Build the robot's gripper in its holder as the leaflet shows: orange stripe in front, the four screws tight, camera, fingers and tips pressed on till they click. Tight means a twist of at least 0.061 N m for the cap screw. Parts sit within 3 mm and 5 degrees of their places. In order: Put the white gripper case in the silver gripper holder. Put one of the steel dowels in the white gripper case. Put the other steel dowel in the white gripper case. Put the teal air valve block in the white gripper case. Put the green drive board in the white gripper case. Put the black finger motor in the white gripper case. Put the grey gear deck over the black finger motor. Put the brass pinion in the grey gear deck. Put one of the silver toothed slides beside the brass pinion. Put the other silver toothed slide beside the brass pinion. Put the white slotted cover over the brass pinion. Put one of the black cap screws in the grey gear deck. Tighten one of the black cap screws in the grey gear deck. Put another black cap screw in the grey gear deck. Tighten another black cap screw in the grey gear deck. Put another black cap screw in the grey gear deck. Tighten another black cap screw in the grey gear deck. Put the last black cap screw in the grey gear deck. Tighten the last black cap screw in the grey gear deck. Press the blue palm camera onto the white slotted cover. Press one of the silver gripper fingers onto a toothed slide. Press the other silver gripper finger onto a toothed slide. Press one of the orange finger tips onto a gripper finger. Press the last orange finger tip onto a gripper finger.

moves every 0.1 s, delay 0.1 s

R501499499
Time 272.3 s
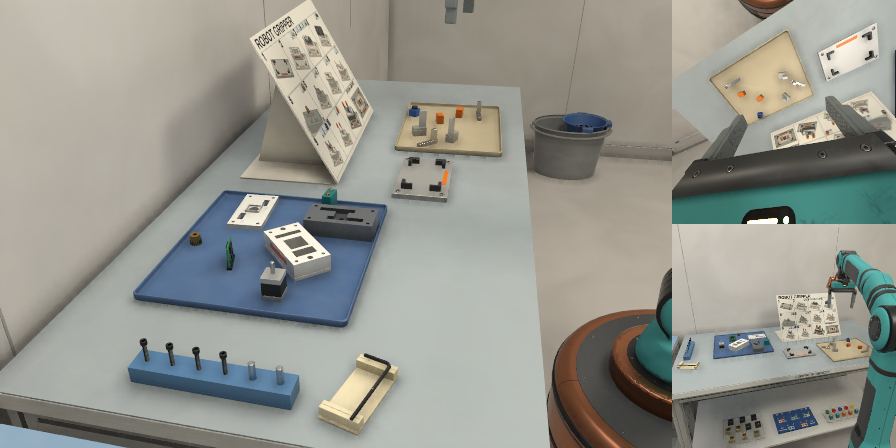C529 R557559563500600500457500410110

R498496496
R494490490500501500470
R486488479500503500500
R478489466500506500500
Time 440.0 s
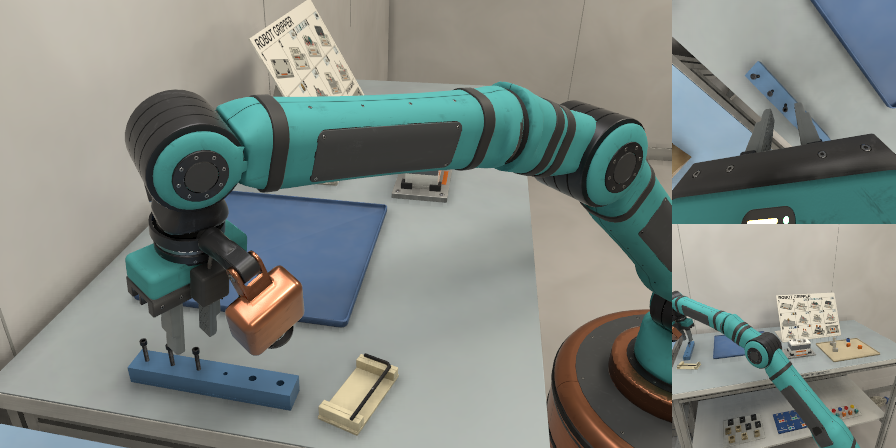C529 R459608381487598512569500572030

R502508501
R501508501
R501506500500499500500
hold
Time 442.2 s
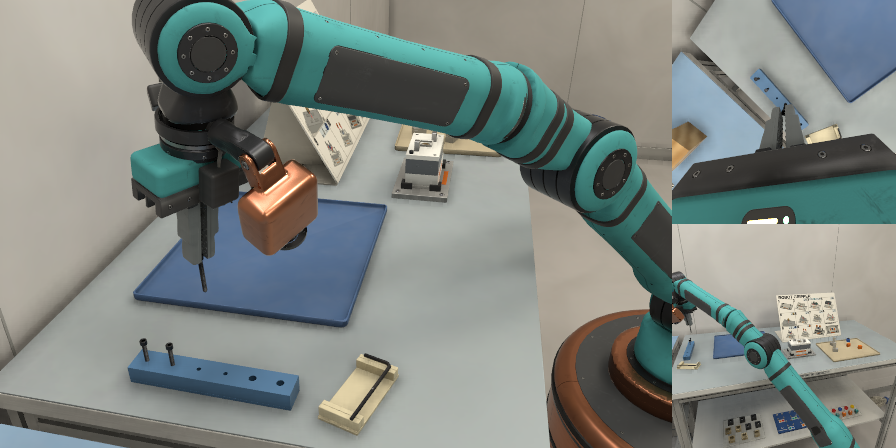C529 R464585388487599511567500575006

R533498544500494501500
R539498552500493500500
R544497559500493500500
R546498562500493500500
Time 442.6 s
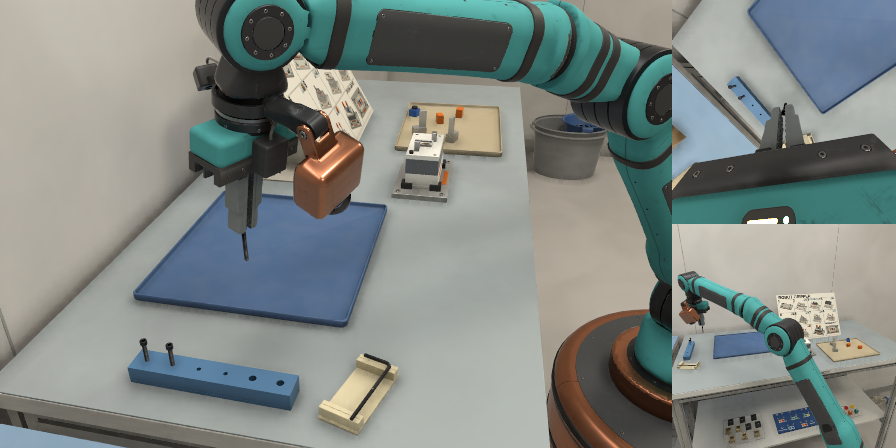C529 R474584403486598511561500579006

R547498564500492500500
R548498564500492500500
R547498564500492500500
R548498564500492500500
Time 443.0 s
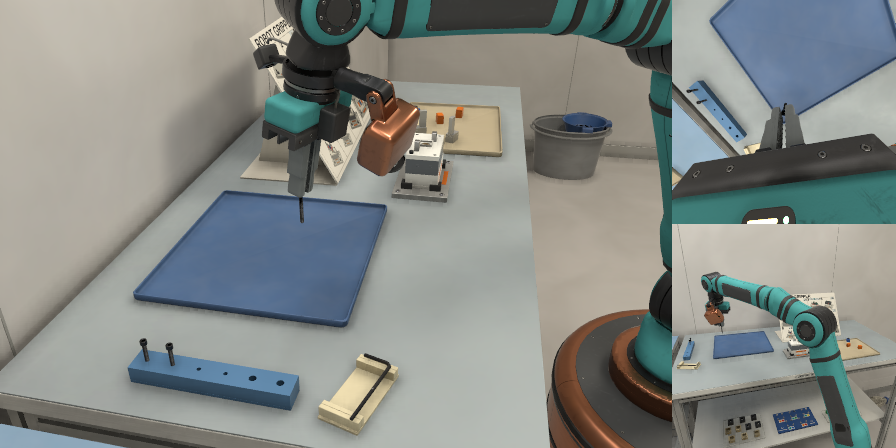C529 R489585426485598509553501585006

R547498564500492499500
R547498564500493499500
R547498564501493499500
R548498564501492500500
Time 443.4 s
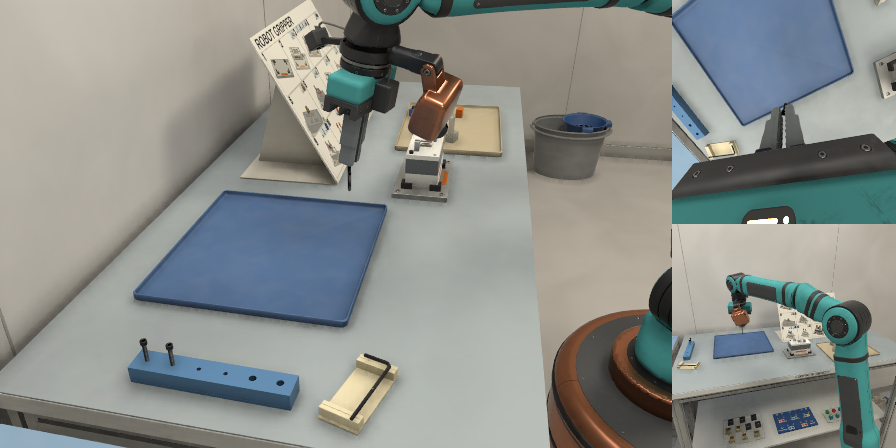C529 R504585449484599507545501589006

R548498564501492500500
R547498565500492500500
R547498564500493500500
R547498564501493500500
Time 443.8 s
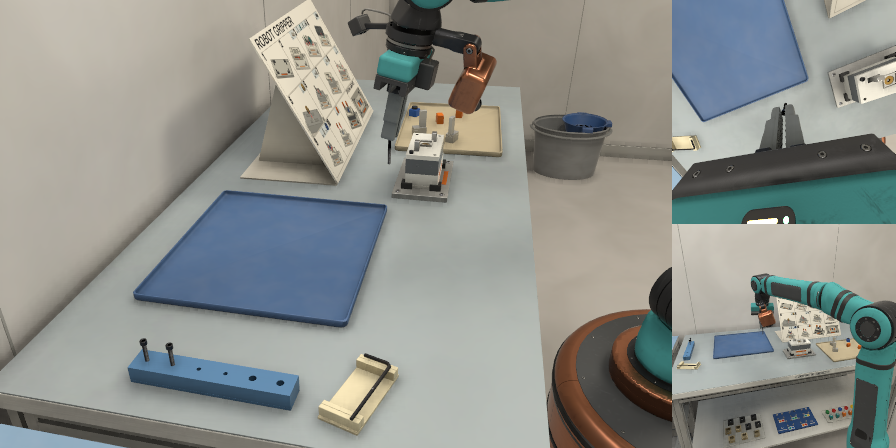C529 R519585472483598505536501593006

R545498560501493500500
R540500555501493500500
R531506543501495499500
R522512531501497499500
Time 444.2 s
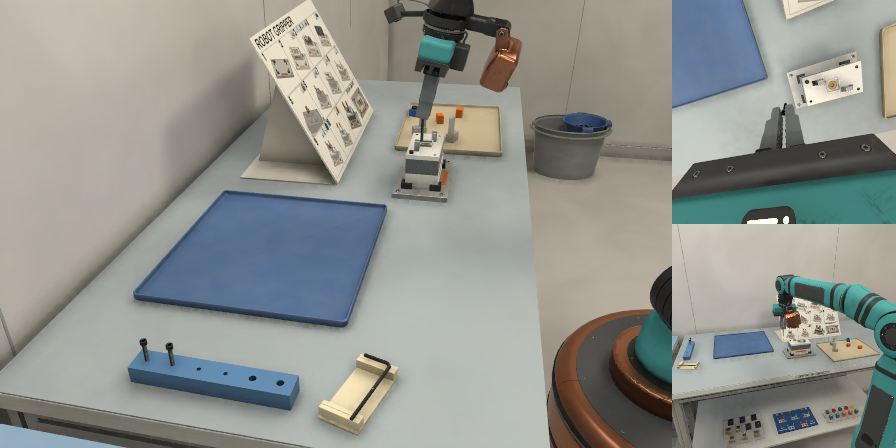C529 R534585494483598504527501596006

R513514517501498499500
R506512508
hold
hold
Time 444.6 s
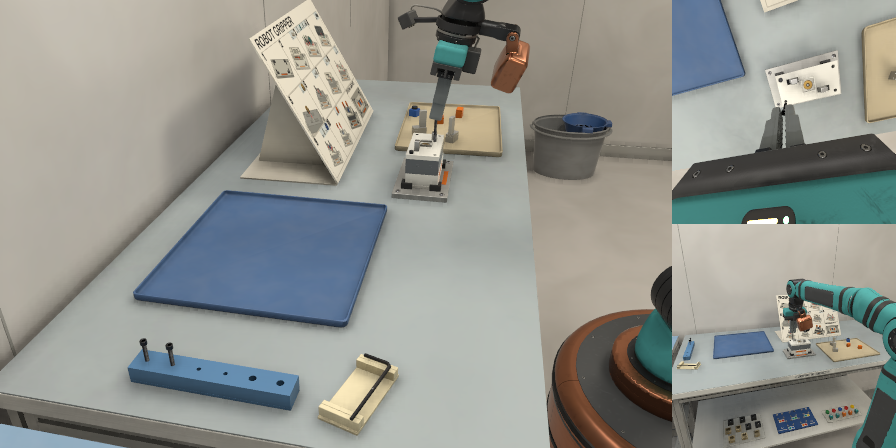C529 R539589502483599504523500597006

hold
R501499499
R501501499
R502503500500500501500
R502505500499501501500
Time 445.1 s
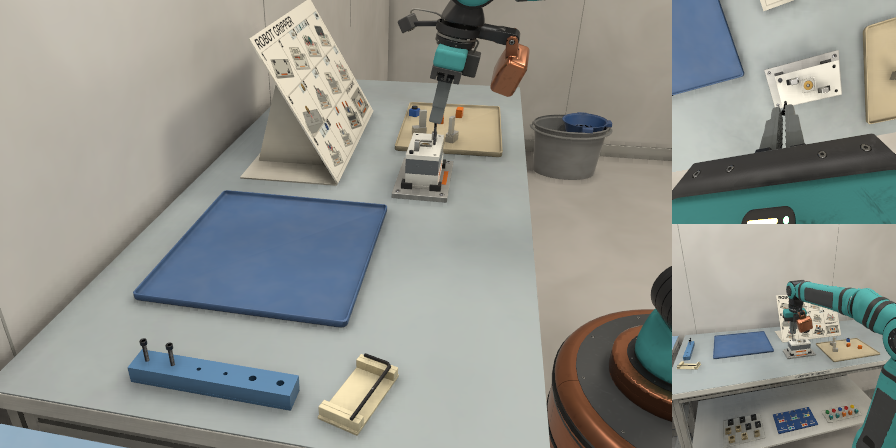C529 R539590502483599504523500597006

R503505500
R502506499499501501500
R502506500
R502506500
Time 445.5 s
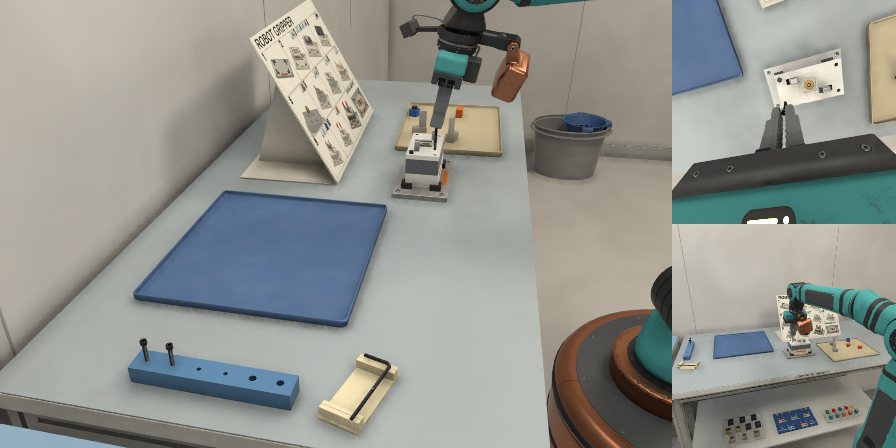C529 R540593502482598503524501597006

R502505500500500501500
R501506500
R501506500
R501506500
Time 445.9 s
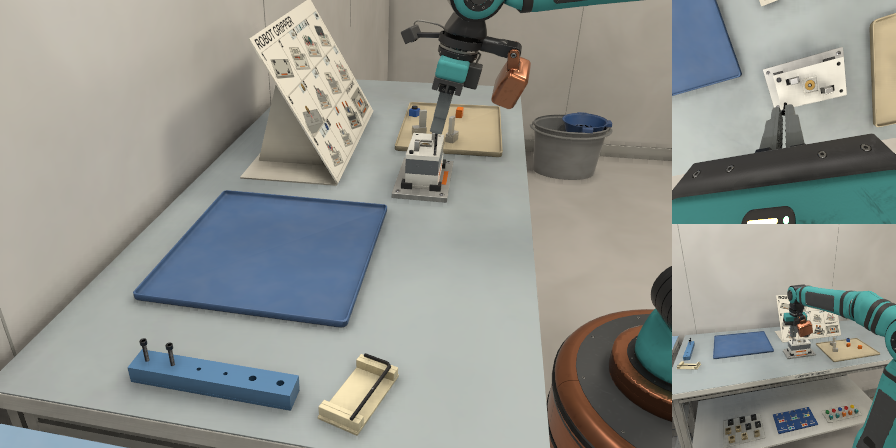C529 R540595502482598503524501597006

R502505500
R502505500
R502505500
R501506500
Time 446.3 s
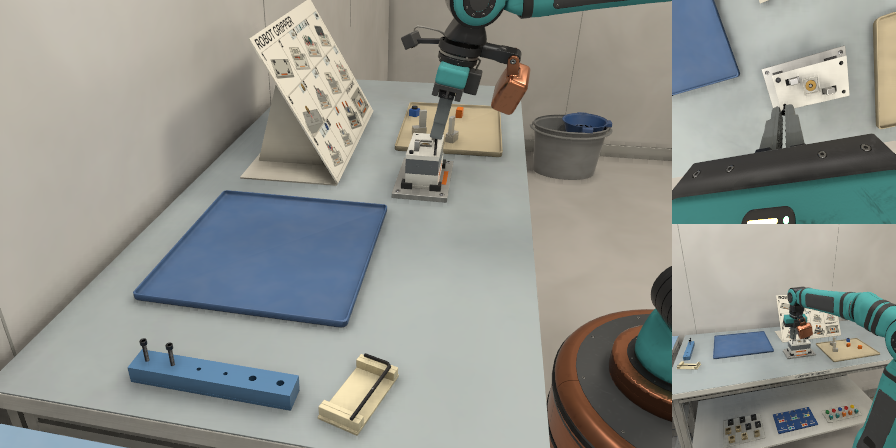C529 R540598502481598503524501597006

R501506500
R501506500
R501506500
R501506500
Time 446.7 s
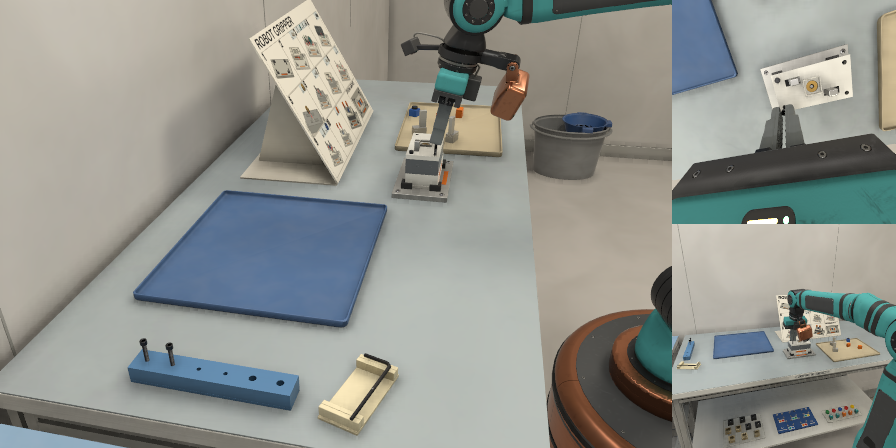C529 R540600502481598503524501597006

R501506500
R501505500
R501505500
R501506500
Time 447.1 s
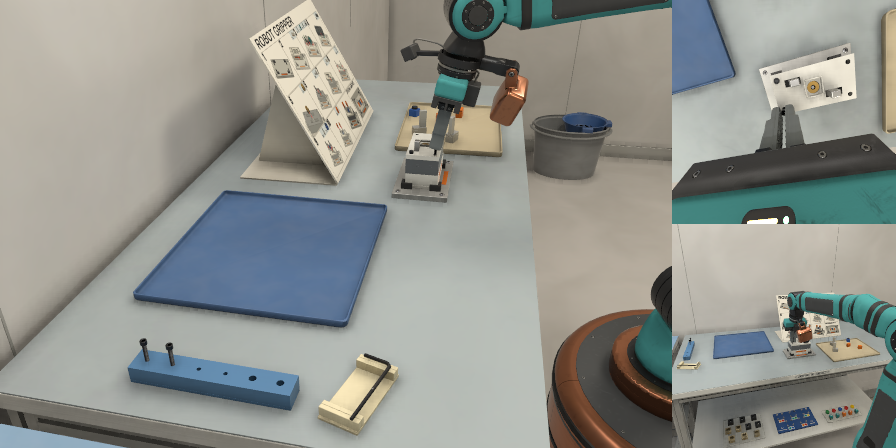C529 R540602502481598503524501597006

R501506500
R501505500
hold
hold
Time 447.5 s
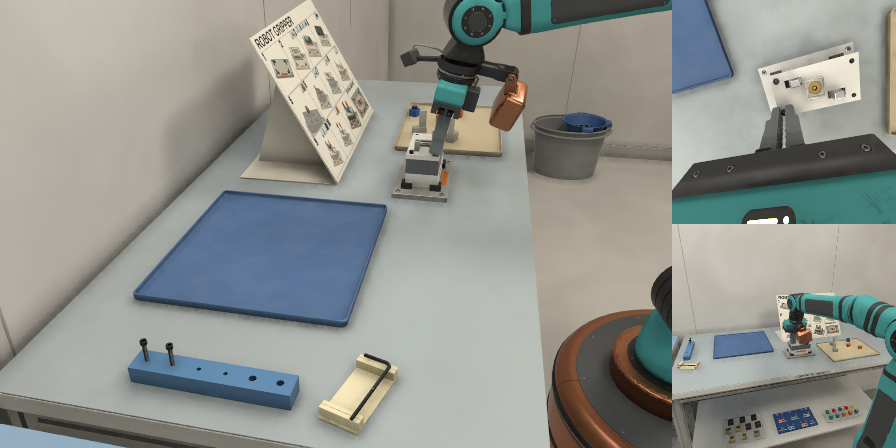C529 R540604502481598503524501597006

R501499500
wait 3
R501499500500500500515
R501499500500500500505
hold
R501499500499500497500
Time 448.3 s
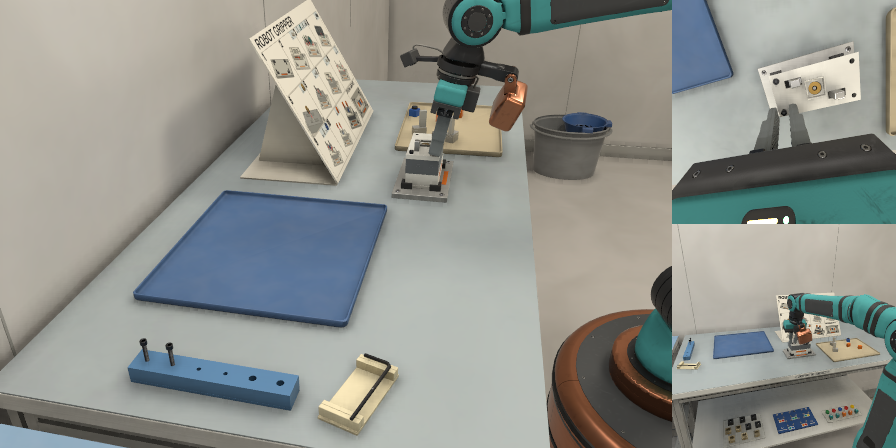C529 R540605502482598503524501597011

R502500499499500494500
R501500500498500491500
R502500500498500490500
R502499500498500490500
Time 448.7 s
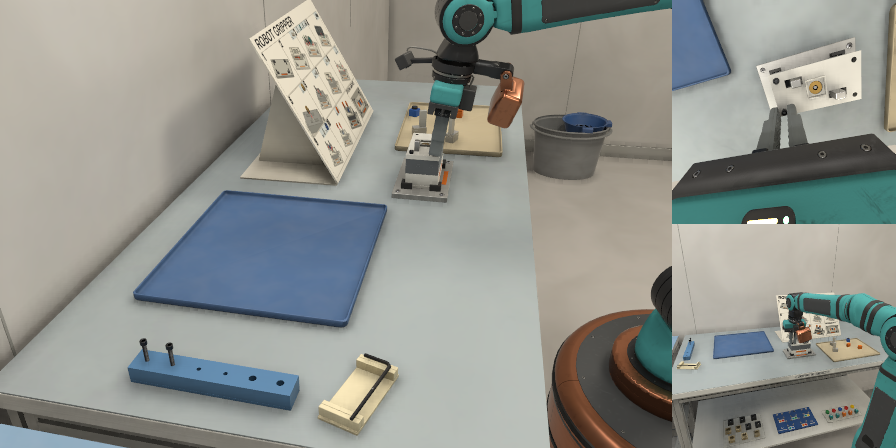C529 R540605502487599502525501597011

R501499500498499490500
hold
R501499500499500496489
hold
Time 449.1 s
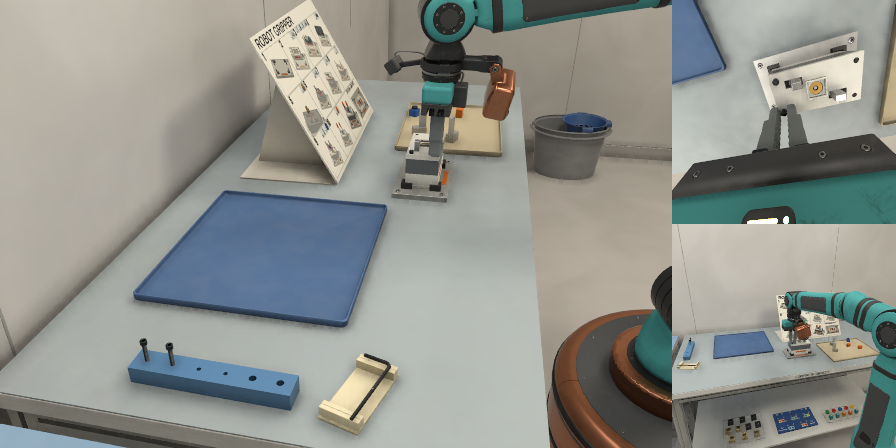C529 R540605502499600500524500597010

hold
hold
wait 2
R502499500500522500500
R502499500500545500500
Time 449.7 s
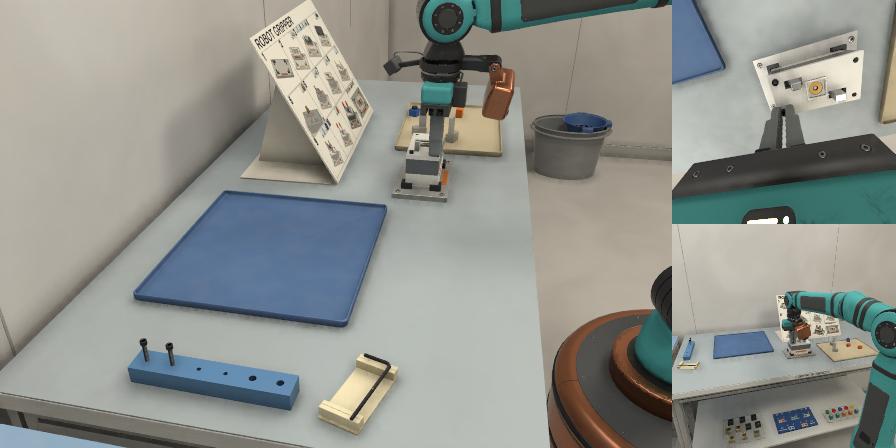C529 R540605502500600500525500597007

R502499500500562500500
R502499499500566500500
R502499499499567500500
R501499499499567501500
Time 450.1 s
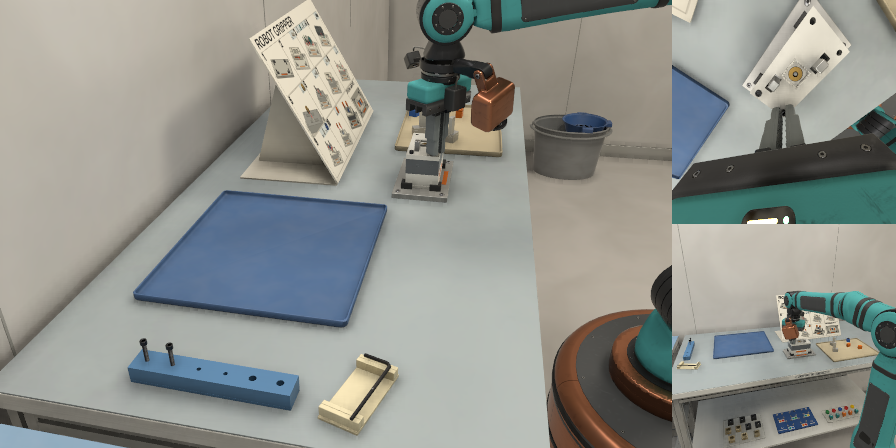C529 R540605502500600501582500557007

R501499499499567501500
R501499499500567500500
R501499499499567500500
R501499499500567501500
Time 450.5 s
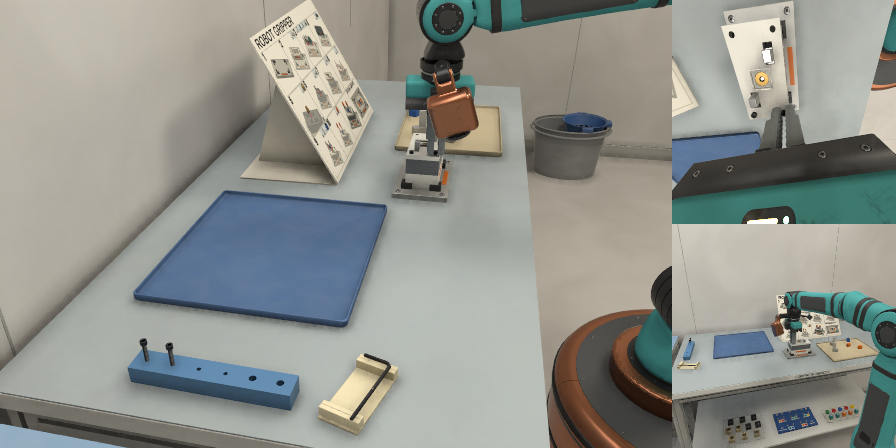C529 R540605502500600500598500479007

R501499500500566501500
R501499500500566501500
R501499500500566501500
R501499500500567501500
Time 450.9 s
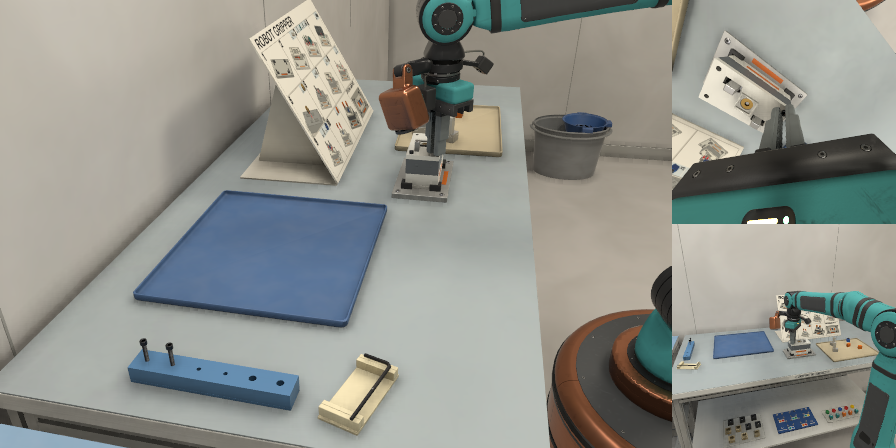C529 R540605502500600500553500415007

R501499500500567501500
R501499500500566501500
R501499500500566501500
R501499500500566500500
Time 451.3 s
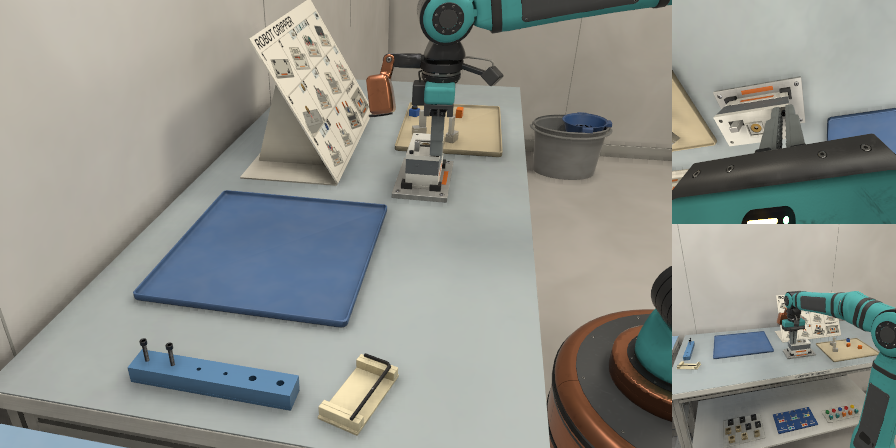C529 R540605502500600500474500403007

R501499500500566500500
R501499500500566500500
R501499500500566500500
R501499501500567500500
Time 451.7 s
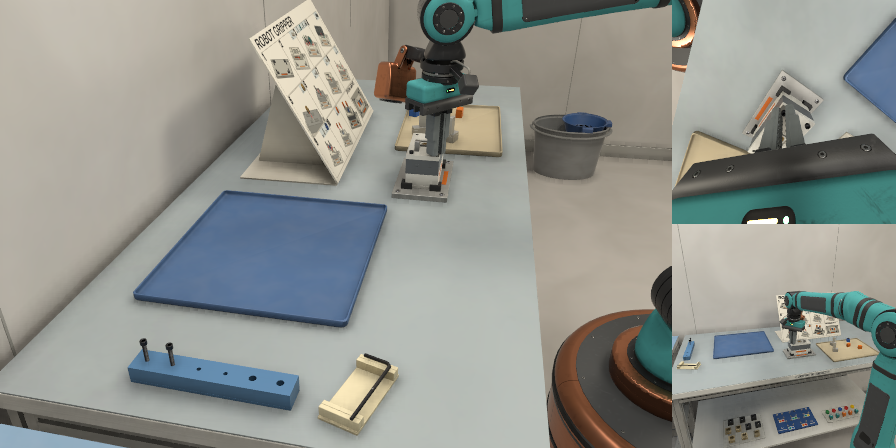C529 R540605502499600500412499452007

R501499501500567500500
R501499501500566500500
R501499500500566500500
R501499500500566500500
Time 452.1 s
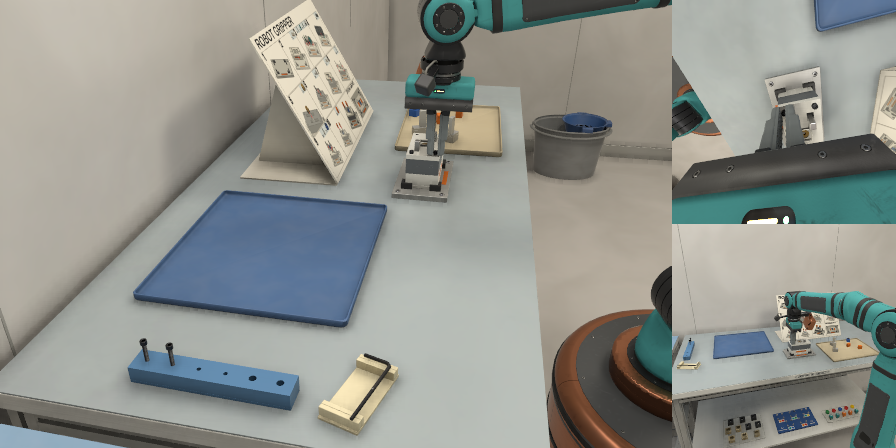C529 R540605502499600500405499530007

R501499500500566500500
R501499500499566500500
R502499500499556500514
R502499500499535500505
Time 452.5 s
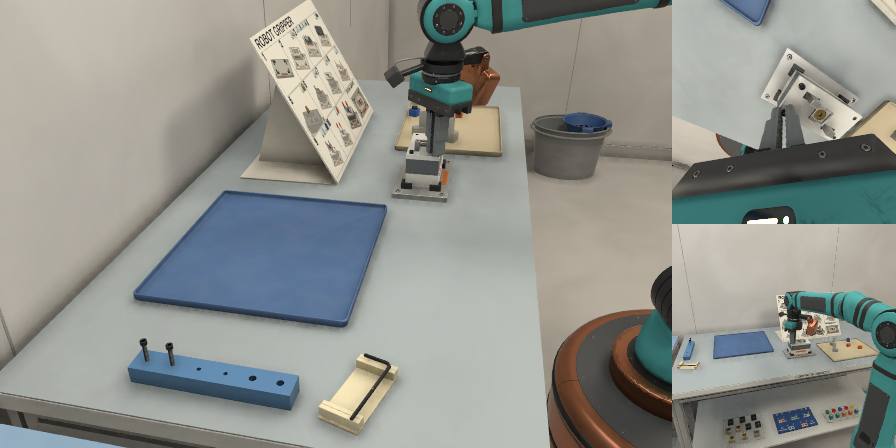C529 R540605502499600500456499590007

hold
R501499500500503500500
R501499500500490500500
R501499500500469500500
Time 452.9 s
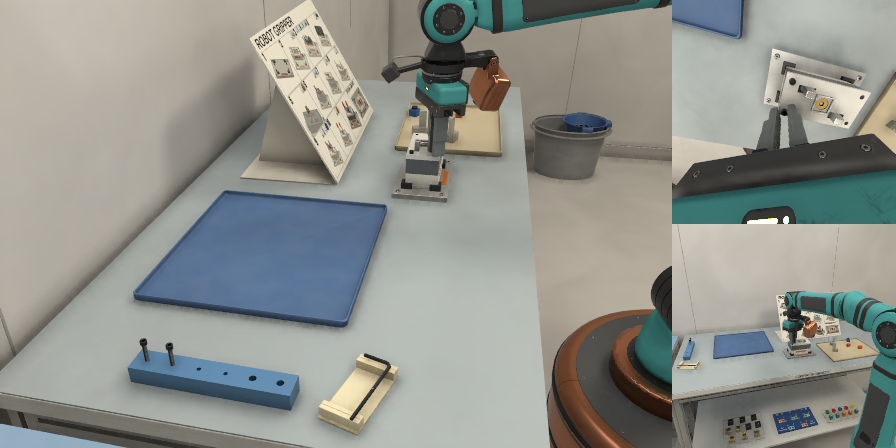C529 R540605502499600500476500597012

R501499500500448500500
R501499500500437500500
R501499500500434500500
R501498500501433500500
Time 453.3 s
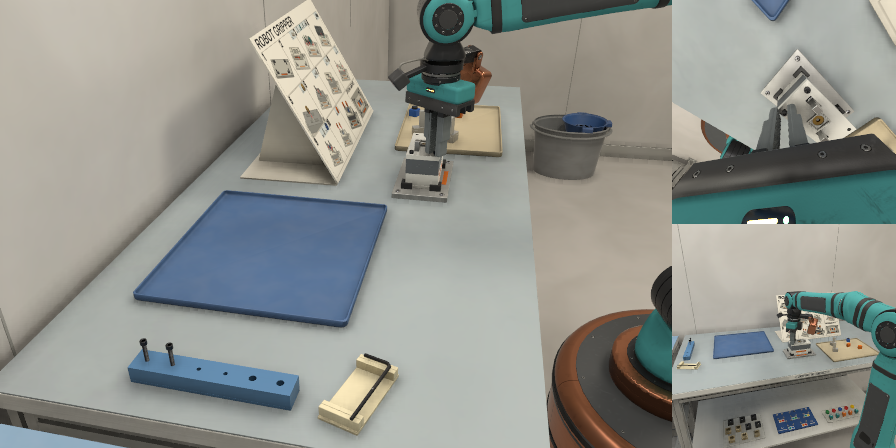C529 R540605502500600500425500566012

R501498500501433500500
R501498500501433500500
R501499500500434500500
R501499500500434500500
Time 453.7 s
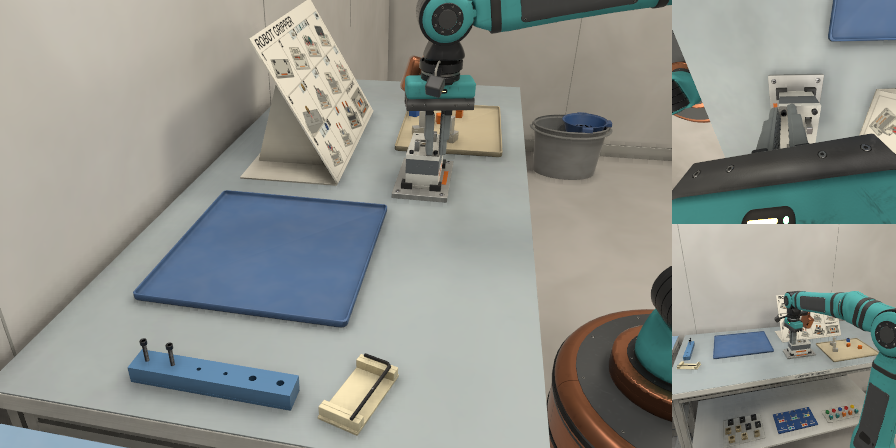C529 R540605502500600500400500491012

R502499500500434501500
R502499500500434501500
R502499501500434500500
R501499501500434500500
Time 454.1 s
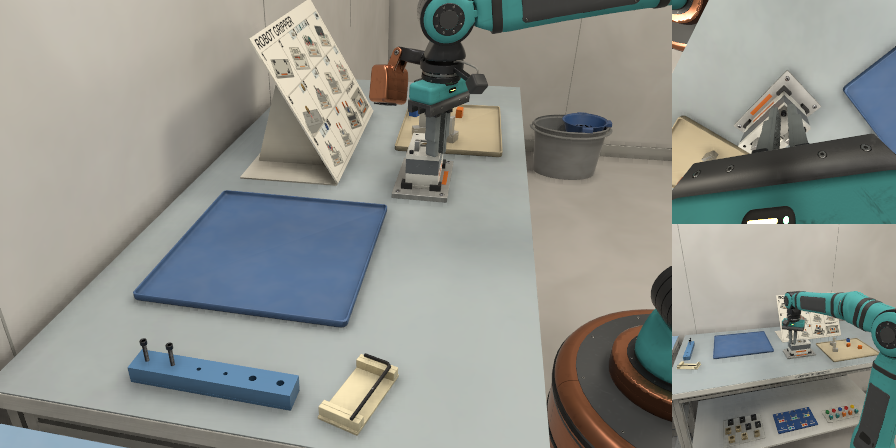C529 R540605502500600500438500422012

R500499500500434500500
R501499500500434500500
R501499500500434500500
R501499500500433500500
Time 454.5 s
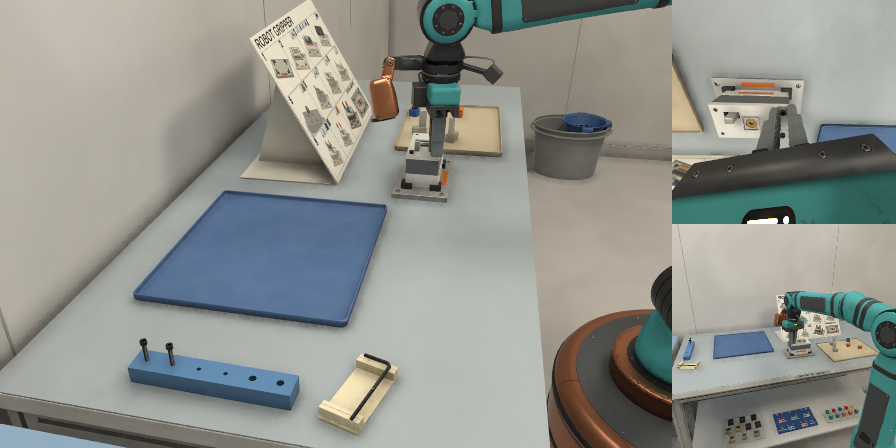C529 R540605502500600501514501401012

R501498500499433500500
R501498500500434500500
R501499501500434500500
R501499500500434500500
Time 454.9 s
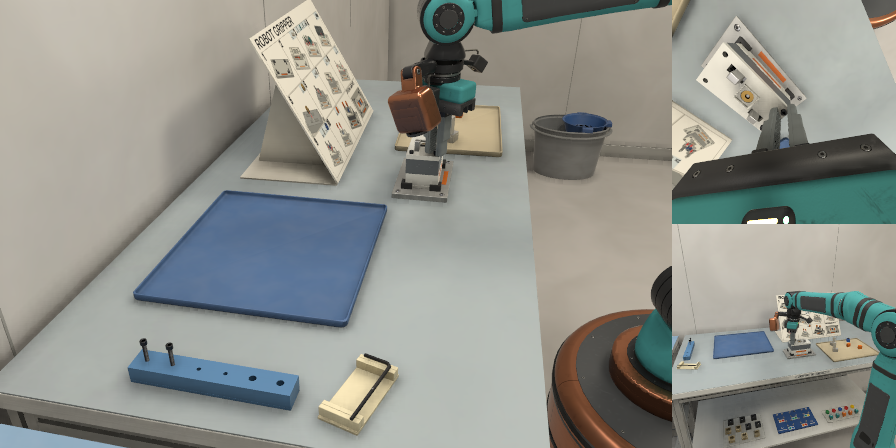C529 R540605502499600500581501442012

R501499500500434499500
R501499500500434500500
R501499500500434500500
R502499500500434500500
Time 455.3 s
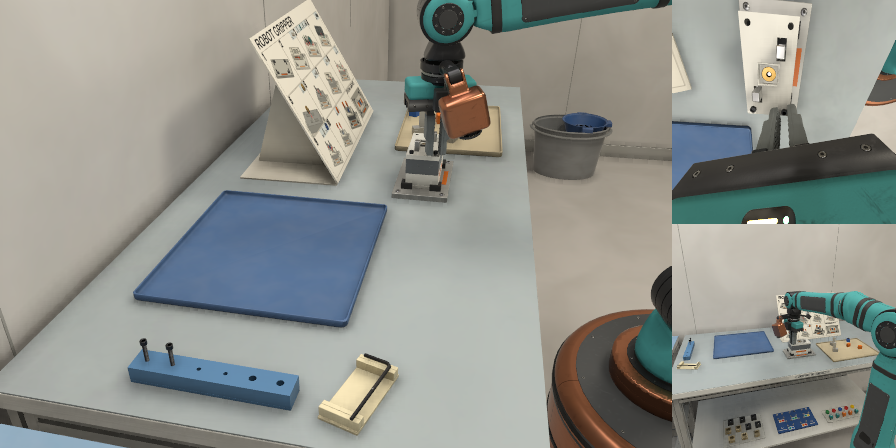C529 R540605502500600500600500508012

R501498500501434500500
R501499500501433500500
R501499500501435500500
R501499500500452499500
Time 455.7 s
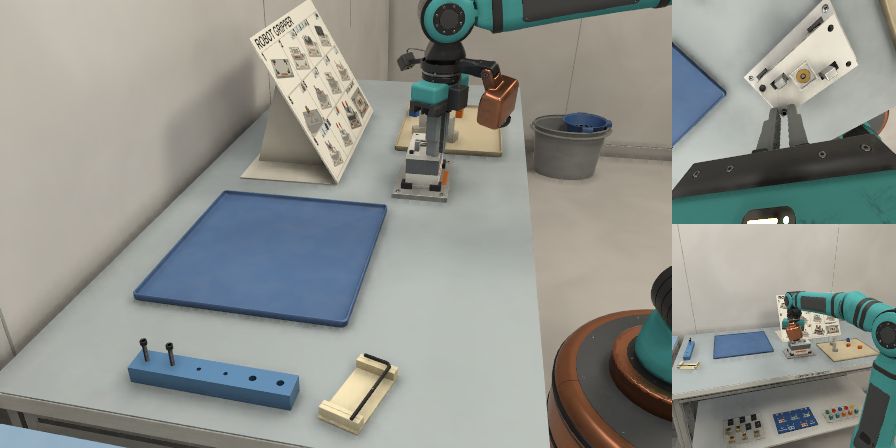C529 R540605502499600500554500584012

R501499500500474500488
hold
hold
hold
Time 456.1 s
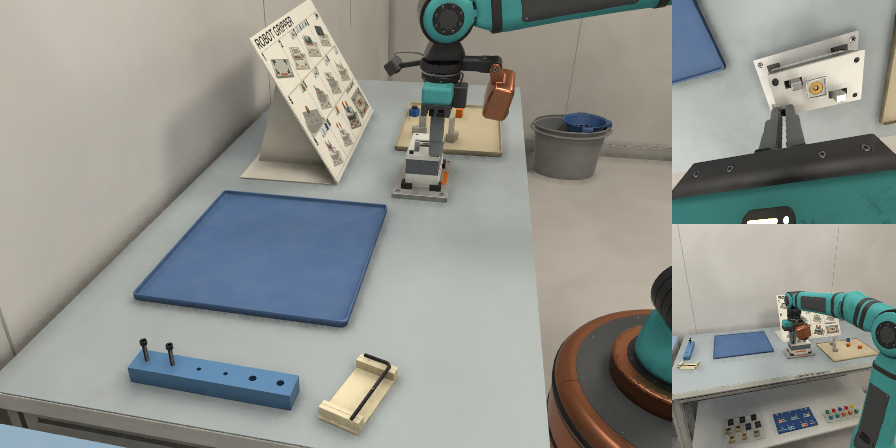C529 R540605502499600500524500597007

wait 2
R501499500500523500500
R501499500500545500500
R501499500500562500500
R501499500500565500500
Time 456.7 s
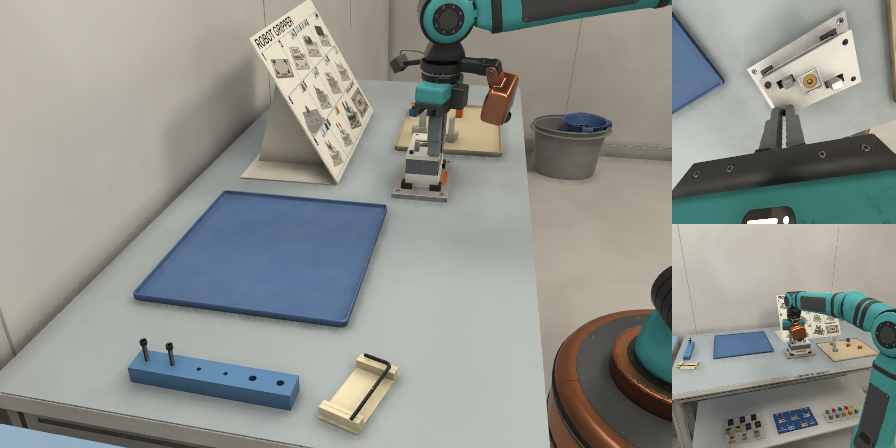C529 R540605502499600500554500584007

R501499500499566500500
R501499500499566500500
R501499500499566500500
R501499500500566500500
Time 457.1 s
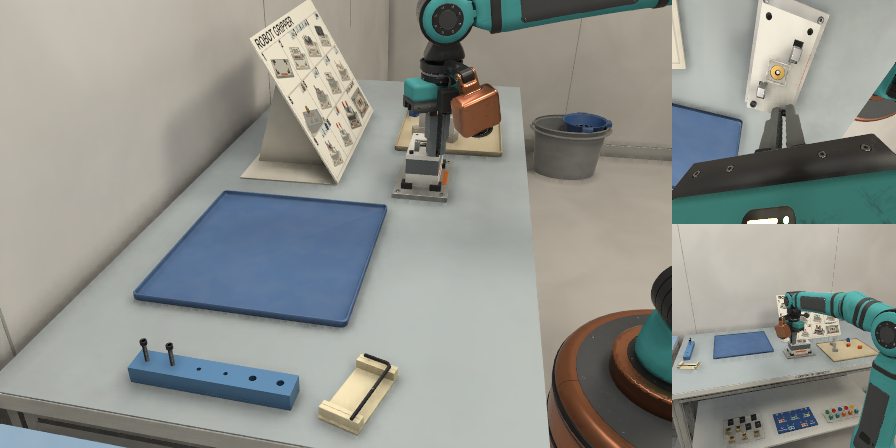C529 R540605502500600500596500529007

R501499500500567501500
R501499500500567501500
R501499500500566501500
R501499500500566501500
